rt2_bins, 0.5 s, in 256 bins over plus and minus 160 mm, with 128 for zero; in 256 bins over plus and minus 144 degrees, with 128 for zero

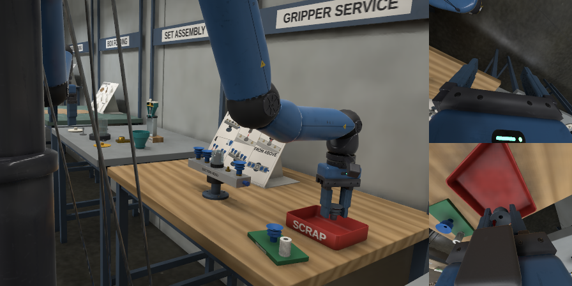R 505 -358 69, 0 0 -100, 69 -72 0, 40. L 347 536 218, 0 0 -100, 0 100 0, 94. Base. Camera -384 -557 387, 83 53 -18, 55 -84 5

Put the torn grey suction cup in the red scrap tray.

0 131 123 96 128 128 128 184 128 128 128 128 128 128 0 128 128 128
